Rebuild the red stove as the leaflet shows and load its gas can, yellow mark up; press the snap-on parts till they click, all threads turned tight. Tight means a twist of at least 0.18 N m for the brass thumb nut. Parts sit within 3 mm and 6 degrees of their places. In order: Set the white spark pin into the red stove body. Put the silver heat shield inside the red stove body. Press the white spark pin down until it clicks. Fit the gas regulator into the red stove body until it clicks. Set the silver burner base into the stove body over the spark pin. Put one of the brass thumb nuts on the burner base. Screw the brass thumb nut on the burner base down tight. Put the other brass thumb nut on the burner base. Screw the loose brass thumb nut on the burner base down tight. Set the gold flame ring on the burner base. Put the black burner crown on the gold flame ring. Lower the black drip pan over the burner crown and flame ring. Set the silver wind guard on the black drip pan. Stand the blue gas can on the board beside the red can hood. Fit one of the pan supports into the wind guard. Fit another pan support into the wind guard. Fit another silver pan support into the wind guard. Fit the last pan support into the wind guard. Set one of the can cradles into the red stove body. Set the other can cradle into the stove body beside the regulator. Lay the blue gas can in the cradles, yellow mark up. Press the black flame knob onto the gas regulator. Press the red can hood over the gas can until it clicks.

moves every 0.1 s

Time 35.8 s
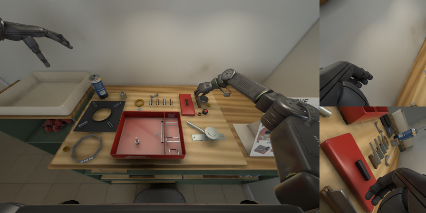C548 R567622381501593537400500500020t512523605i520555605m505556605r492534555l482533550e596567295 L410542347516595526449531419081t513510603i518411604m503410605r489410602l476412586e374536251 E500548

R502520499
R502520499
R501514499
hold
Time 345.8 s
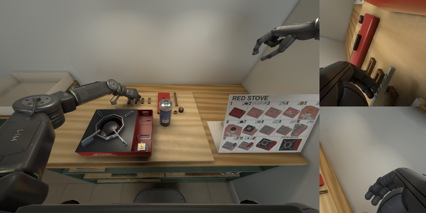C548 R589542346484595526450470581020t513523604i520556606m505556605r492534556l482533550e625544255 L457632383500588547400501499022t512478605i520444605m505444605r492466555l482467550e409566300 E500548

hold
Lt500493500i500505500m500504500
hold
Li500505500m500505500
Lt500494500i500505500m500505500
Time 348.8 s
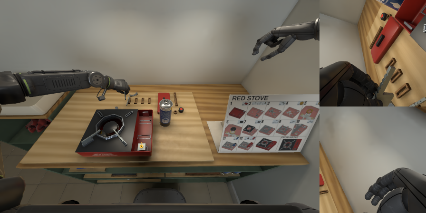C548 R590542346484595526450470581020t513523604i520556606m505556605r492534556l482533550e625544255 L447607372488588546404501473000t513466605i520454606m506453605r491465548l482465543e392539286 E500548

L461484451499478500500e460500448
R499499499 L459493449500477500500e459522445
L457497449500477500500e461534441
L456499450500477500500
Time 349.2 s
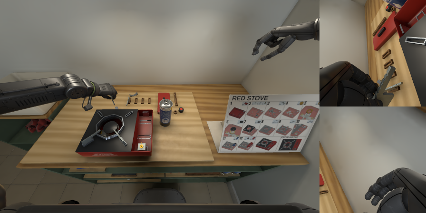C548 R590542346484595526450470581020t513523604i520556606m505556605r492534556l482533550e625544255 L432602353476588540416502446000t513466605i520454606m506453605r491465547l482465543e378543267 E500548

L460503455500480501500
L467509462500483501500
L478518475499489501500
L488523486
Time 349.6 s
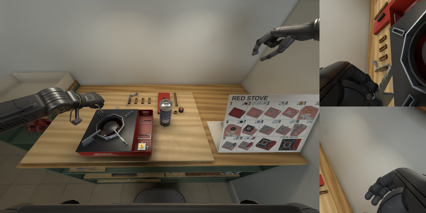C548 R590542347484595526450470581020t513523604i520556606m505556605r492534556l482533550e625544255 L420604340468588535428502430000t513466605i520454606m506453605r491465547l482465543e372551252 E500548

L496519495
L499510498
hold
hold
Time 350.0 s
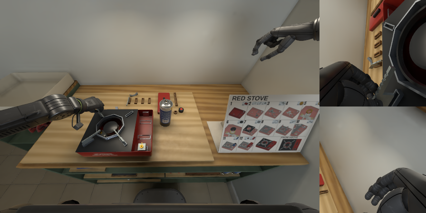C548 R590542347484595526450470581020t513523604i520556606m505556605r492534556l482533550e625544255 L419609339467588533429501429000t513466605i520454606m506453605r491465547l482465543e372552251 E500548

hold
hold
L499500499502500498500
L499500499503500496500
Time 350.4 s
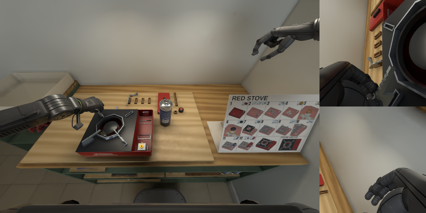C548 R590542347484595526450470581020t513523604i520556606m505556605r492534556l482533550e625544255 L419609339468588534429501429000t513466605i520454606m506453605r491465547l482465543e372553251 E500548

L499504499503500496500
L500507499
L500511499
L500511499
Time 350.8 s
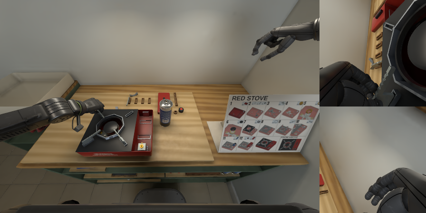C548 R590542347484595526450470581020t513523604i520556606m505556605r492534556l482533550e625544255 L419611339471589536430506429000t513466605i520454606m506453605r491465547l482465543e372554250 E500548

L500508499
L500504499
hold
hold
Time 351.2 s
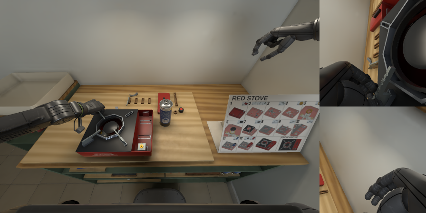C548 R590542347484595526450470581020t513523604i520556606m505556605r492534556l482533550e625544255 L419613339471589536430506429000t512466605i520454606m506453605r491465547l482465543e372554250 E500548

hold
hold
Lt501494498i499503499m499503499
Lt500499500i500499500m500500501
Lt500501500m500499500
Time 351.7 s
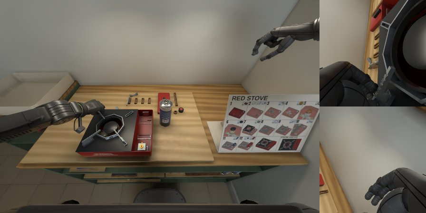C548 R590542347484595526450470581020t513523604i520556606m505556605r492534556l482533550e625544255 L419613339471589536430506429002t512468605i520453606m506452606r491465547l482465543e372554251 E500548

Lt500501500i500498500m500498500
Lt500502500i500498500m500498499
Lt500503500i500497500m500497500
Lt500509500i500492500m500492500r500501502l500500501
Li500493500m500494500r500501505l501502503
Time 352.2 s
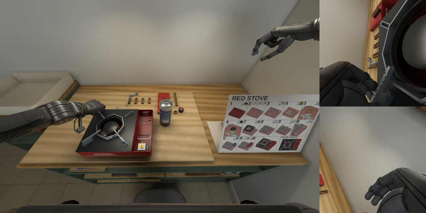C548 R590542347484595526450470581020t513523604i520556606m505556605r492534556l482533550e625544255 L419614339471589536430506429014t512473605i520447606m506447605r491465548l482465544e372554250 E500548

Li500495500l500502504
Ll500501502
Lr500500502l500500501
Lt501500500r500500502l501500501
hold
Lr500500502l500500501
Ll500500501
Ll500500501
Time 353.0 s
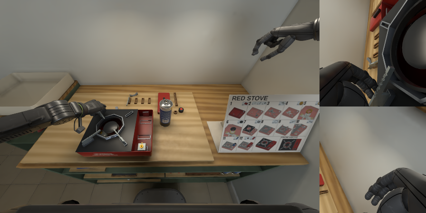C548 R590542347484595526450470581020t513523604i520556606m505556605r492534556l482533550e625544255 L419614339471589536430506429020t513477605i520444606m506444605r491466555l482467548e372554250 E500548

Lr500500501l500500501
Ll500500501
L500498499t500501500i500499500m500499500l500500501
L500490499
L501482500l501500501
L505481507501504500500
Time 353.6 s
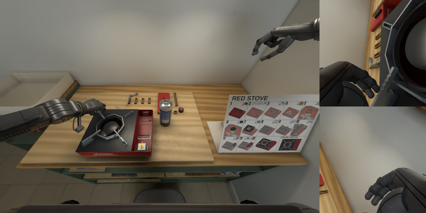C548 R590542347484595526450470581020t513523604i520556606m505556605r492534556l482533550e625544255 L419612339471589536430505429022t513478605i520443606m506444605r491466555l482467549e372554250 E500548

L510485516500508500500
L516496528500514501500
L521505537500519502500
L524511543500522502500
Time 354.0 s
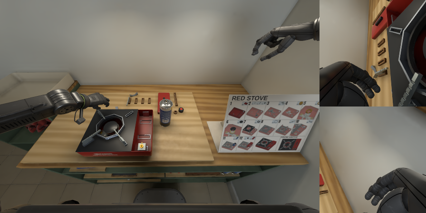C548 R590542347484595526450470581020t513523604i520556606m505556605r492534556l482533550e625544255 L424609347475588540420505440022t513478605i520443606m506444605r491466556l482467550e374550259 E500548

L525512544500523502500
L525512544500523502500
L525512544501522502500
L525512545501522502500
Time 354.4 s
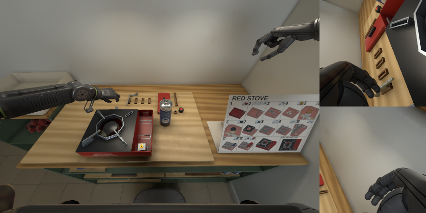C548 R590542346484595526450470581020t513523604i520556606m505556605r492534556l482533550e625544255 L433613363484588544407501463022t513478605i520443606m506443605r491466556l482467550e383548276 E500548

L525512545501523502500
L526513544500523502500
L525514541500522501500
L520518530500517500500
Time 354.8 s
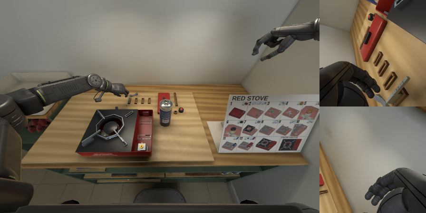C548 R590542346484595526450470581020t513523604i520556606m505556605r492534556l482533550e625544255 L442618378494588547401499489022t513478605i520443606m506444605r491466556l482467550e395558291 E500548

L512521518501511500500
L505516507
hold
hold
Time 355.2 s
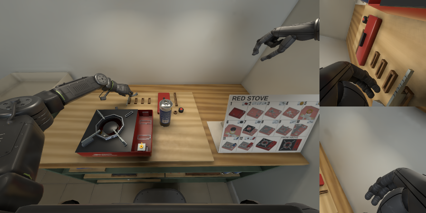C548 R590542346484595526450470581020t513523604i520556606m505556605r492534556l482533550e625544254 L445623383499588548400499499022t513478605i520443606m506444605r491466556l482467550e402564296 E500548

hold
hold
L500509499499500500500
L500517499499501499500
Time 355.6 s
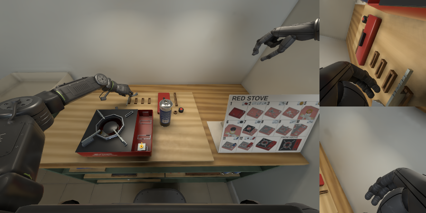C548 R590542346484595526450470581020t513523604i520556606m505556605r492534556l482533550e625544255 L445624383498588548400499499022t513478605i520443606m506444605r491466556l482467550e403565296 E500548

L500523499
L499522499
L499515498
L499508498
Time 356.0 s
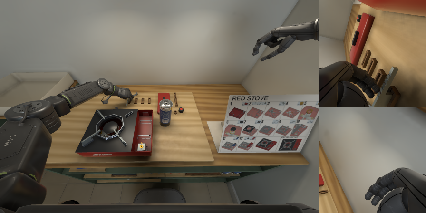C548 R590542346484595526450470581020t513523604i520556606m505556605r492534556l482533550e625544255 L445632383500588547400500500022t513478605i520443606m506444605r491466556l482467550e405570296 E500548

hold
hold
hold
Lt500493500i500507500m500505500
hold
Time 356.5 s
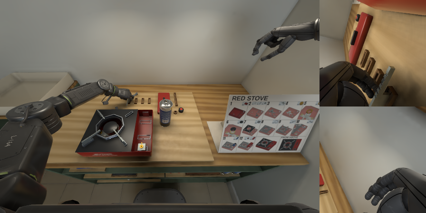C548 R590542346484595526450470581020t513523604i520556606m505556605r492534556l482533550e625544255 L445632383500588547400500500021t513477605i520444606m506444605r491466556l482467550e405570296 E500548

Li500507500m500505500
Lt500494500i500507500m500506500
Lt500494500i500507500m500505500
Lt500494500i499507500m500506500
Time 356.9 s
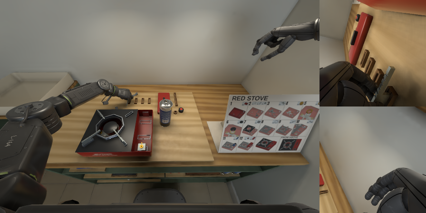C548 R590542346484595526450470581020t513523604i520556606m505556605r492534556l482533550e625544255 L445632383500588547400500500007t513470605i521452606m506450606r491466556l482467550e405570296 E500548

Lt500495499m500506499
Lt500497499m500504500
Lt501491497i499506498m499502498r500500499
Lt501486495i499507498m499503498r500500497l500500498
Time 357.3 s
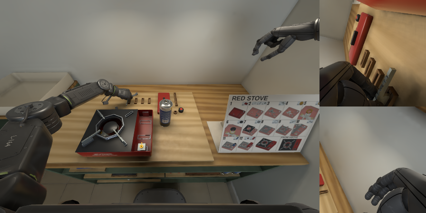C548 R590542346484595526450470581020t513523604i520556606m505556605r492534556l482533550e625544255 L445632383500588547400500500002t512469605i520456606m506455606r491466556l482467550e405570297 E500548

Lt502483494i498508497m499504497
hold
Lr500500498l501500498
Lt501485495r500500498
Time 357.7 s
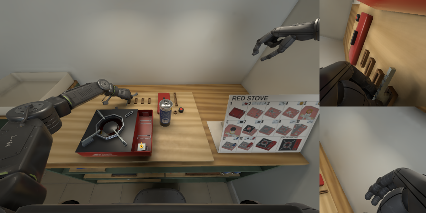C548 R590542346484595526450470581020t513523604i520556606m505556605r492534556l482533550e625544255 L445632383500588547400500500000t513467605i520455606m505454605r491466552l482467547e405570296 E500548

hold
Lr500500498l500500498
hold
hold
L499490499r500499498l500499498e500491503
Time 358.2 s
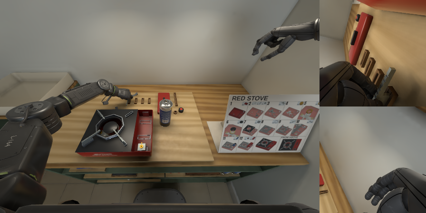C548 R590542346484595526450470581020t513523604i520556606m505556605r492534556l482533550e625544255 L445632383500588547400500500000t512467605i520455606m505454605r492466550l482467545e405570296 E500548

L500481498e497486502
L500473497500501500500
L500469493499503500500
L502463486500509500500t502486495m500506497r500499499l500499499
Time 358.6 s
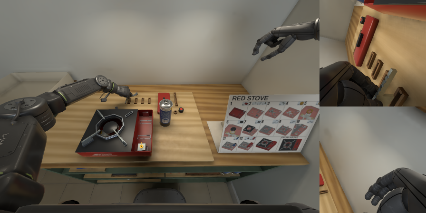C548 R590542346484595526450470581020t513523604i520556606m505556605r492534556l482533550e625544255 L446625383500588547400500501000t512467605i520455606m505453605r492465549l482466544e403565296 E500548

L504457478500515499500
L505454472500520499500
L506454468500522499500e487481492
Re499497502 L507460464500523499500
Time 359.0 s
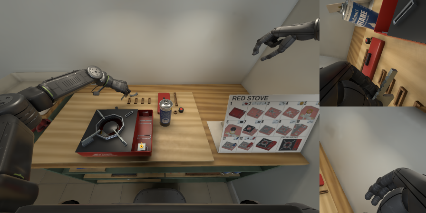C548 R590542346484595526450470581020t513523604i520556606m505556605r492534556l482533550e625544255 L447610375510588546402500521000t512467605i520455606m506454605r492465548l482465543e397559292 E500548

L509469459500523499500
L511480453499522499500
L512489447499522500500
L513496444499522500500
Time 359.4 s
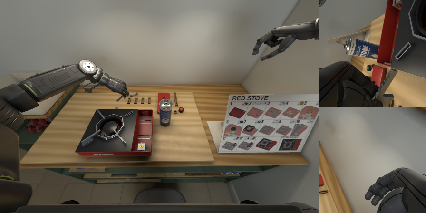C548 R590542346484595526450470581020t513523604i520556606m505556605r492534556l482533550e625543254 L451602360522588542411500545000t512467605i520455606m506454605r492465548l482465543e391555287 E500548

L513500444499522499500e486500485
L512505450499520499500
L510510458499517499500
L506518473499511499500
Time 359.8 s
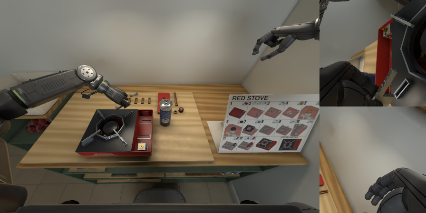C548 R590542346484595526450470581020t513523604i520556606m505556605r492534556l482533550e625544255 L456603342531588536424501565000t512467605i520455606m506454605r492465548l482465543e387555282 E500548

L503522485
L500518494
L500509498500501500500
hold
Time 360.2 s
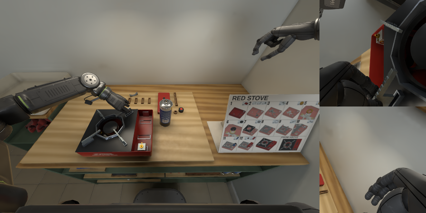C548 R590542346484595526450470581020t513523604i520556606m505556605r492534556l482533550e625543255 L457609339533588533427502568000t512467605i520455606m506454605r492465548l482465543e386558281 E500548

hold
hold
L499499499497497499500
L499500499495495498500
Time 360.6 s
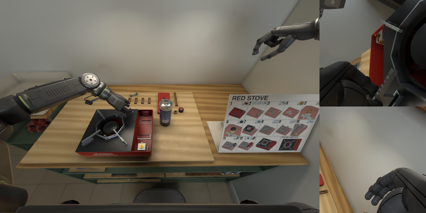C548 R590542346484595526450470581020t513523604i520556606m505556605r492534556l482533550e625544255 L457609339533589532426503567000t512467605i520455606m506454605r492465548l482465543e386558282 E500548

L499504499495495498500
L500508499
L500511499499499499500
L500512499
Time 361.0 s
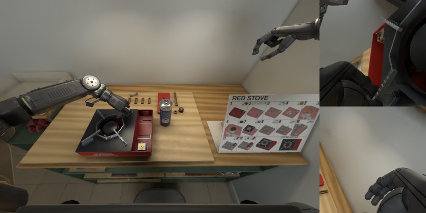C548 R590542346484595526450470581020t513523604i520556606m505556605r492534556l482533550e625544255 L457612339534589530424507564000t512467605i520455606m506454605r492465548l482465543e387560282 E500548

hold
L499504498
hold
Lt503486495r500499499
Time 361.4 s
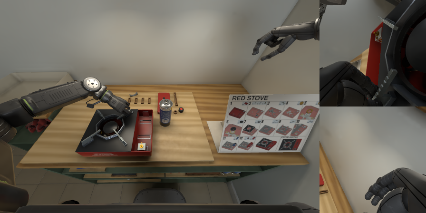C548 R590542346484595526450470581020t513523604i520556606m505556605r492534556l482533550e625544255 L457613339534589530424507565000t512467605i520455606m506454605r492465548l482465543e387561282 E500548

hold
hold
Lt502493498i499504499m499503499
Lt499500500i500501500m500500501r500501500
Lt500501500i500499500m500499500
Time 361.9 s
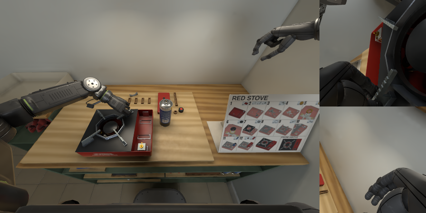C548 R590542346484595526450470581020t513523604i520556606m505556605r492534556l482533550e625544255 L457613339534589530424507565002t511468605i520455606m506453606r492464547l482465543e387561282 E500548

Lt500501500i500498500m500498500
Lt501502500i500497500m500498499
Lt501502499i500495500m500497499
Lt501508499i500487499m500492500r500501502l500501503
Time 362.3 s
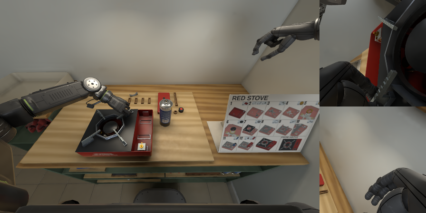C548 R590542346484595526450470581020t513523604i520556606m505556605r492534556l482533550e625543255 L457614339534589530424507565006t512471605i520454607m506450605r492465547l482465543e387561282 E500548

Lt501508499i501484497m500492500r500501505
Lt501506500i500488498m500495501r500500504l500502505
L500499499i500497499m500499500r500500503
Lr500500502l500500502
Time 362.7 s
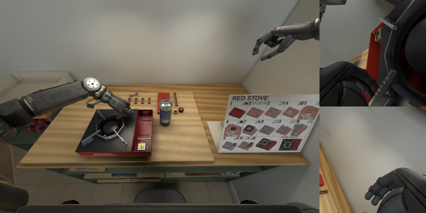C548 R590542346484595526450470581020t513523604i520556606m505556605r492534556l482533550e625544255 L457614339534589530424507565022t513478605i520442605m506444605r492465552l482467548e387561282 E500548

Lt500499500l501500501
Lr500500502l501500501
Li500501500
Lr500500502l500500502
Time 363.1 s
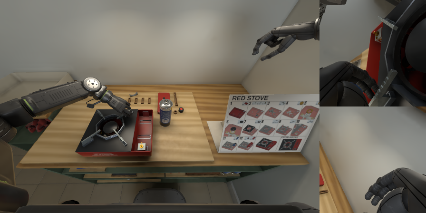C548 R590542346484595526450470581020t513523604i520556606m505556605r492534556l482533550e625544255 L457613339534589530424507565020t513477605i520444605m506444605r492466554l482467549e387561282 E500548

hold
hold
Lr500501501
hold
hold
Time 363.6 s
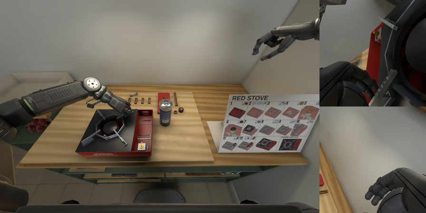C548 R590542346484595526450470581020t513523604i520556606m505556605r492534556l482533550e625544255 L457613339534589530424507565020t513477605i520444605m506444605r492466556l482467550e387561282 E500548

L500491499
L500481499e500491501
L500472499e499486500
L499468499
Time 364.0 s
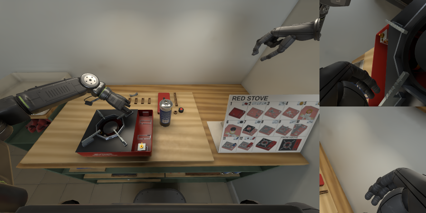C548 R590542346484595526450470581020t513523604i520556606m505556605r492534556l482533550e625544254 L457608339534589530424507565020t513477605i520444605m506444605r492467556l482467550e386559281 E500548

L499469499
L499473499
L500482499
L500491499
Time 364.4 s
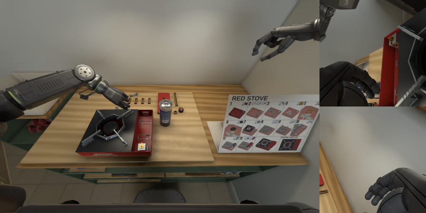C548 R590542346484595526450470581020t513523604i520556606m505556605r492534556l482533550e625544254 L457599339534589531424507564020t513477605i520444605m506444605r492467556l482467550e386555281 E500548

hold
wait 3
Lt500504501i500495502m499503498
Lt499514502i498484503m499513488
Lt500525501i497474501m499519472
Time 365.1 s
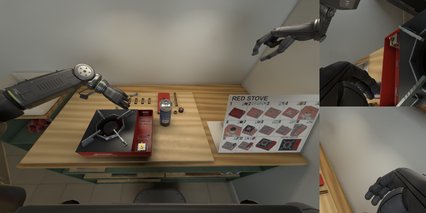C548 R590542346484595526450470581020t513523604i520556606m505556605r492534556l482533550e625544254 L457599339534589530424507565025t512481606i520439607m505449602r492467556l482467550e386555281 E500548

Lt500529498i494473497m500514467
Lt501522497i495481496m500506470
Li496491497m501501483
hold
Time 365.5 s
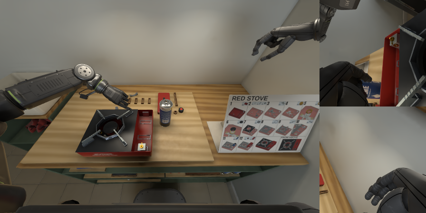C548 R590542346484595526450470581020t513523604i520556606m505556605r492534556l482533550e625544254 L457599339534589530424507565059t513509604i514412604m505463565r492467556l482467550e386555281 E500548

hold
L500502506498492500500t499493501i499502501m500500499
L500504513495483501500t499487501i499508501
L501507522491473501500t500484501i500511501
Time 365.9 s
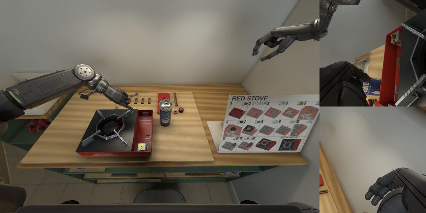C548 R590542346484595526450470581020t513523604i520556606m505556605r492534556l482533550e625544255 L457600341531590531419508558053t513504604i513414605m505463563r492467556l482467550e386555281 E500548

L501509527490467501500t500487500i500512500e504497507
L501511530489463501500t500488500i500512500e506496507
L500510531489462501500t500486500i500513500e508493509
L500510531489462501500t500492500i500513500e509492510
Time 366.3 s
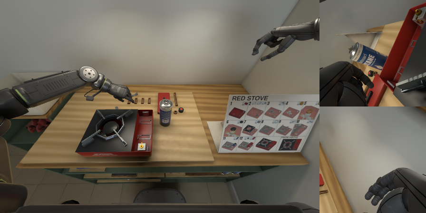C548 R590542346484595526450470581020t513523604i520556606m505556605r492534556l482533550e625544254 L457603351517594528403512520029t513488604i512430605m505463563r492467556l482467550e388554284 E500548

L500510531489462501500i500512500e512489513
L501511531489462501500t500498500i500505500
L500511532489462501500i500504500
L501510532489462502500t500497500
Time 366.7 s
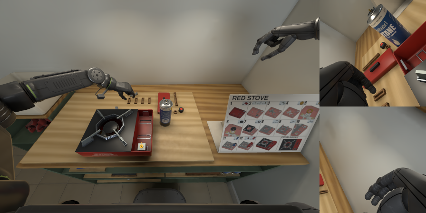C548 R590541346484595526450470581020t513523604i520556606m505556605r492534556l482533550e625543255 L457607362505598519404510474019t513483604i513440605m505464563r492467556l482467550e393550288 E500548

L500510533489462501500t500499500i500501500
L500510533490461498500t500496499i500505499m500500499r500500499l500500499e527483520
L498510532493461494500t500498500i500501500m501500500r500499500l501500500e526486519
L498510532495462492500t500497500i500502500m500500499e524491516
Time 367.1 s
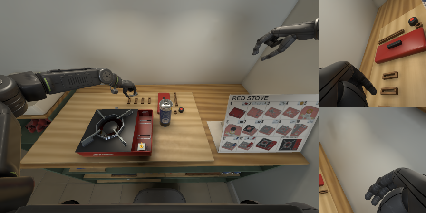C548 R590542346484595526450470581020t513523604i520556606m505556605r492534556l482533550e625544254 L457611372501600507425505434014t513480604i513443605m505464562r492466555l482467550e401545295 E500548

L497511531496462490500t501494499i501505499m500500499r500500499l500500499e522500515
L498511531497462489500t500499500i500501500m499500500r499500500l499500500e520508514
L498511531497462489500t500501500i500499500m500500501e520512513
L498511531497462489500r500500501l500500501e522515514
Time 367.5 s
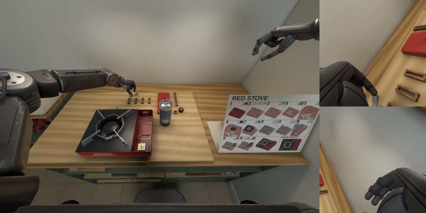C548 R590542346484595526450470581020t513523604i520556606m505556605r492534556l482533550e625544254 L457615383510599504462508408011t513478604i513444605m505464562r491466555l482467550e408546300 E500548

L497511531497462489500e526514515
L497512531497461489500
L497512530497461489500
L498512528497462489500
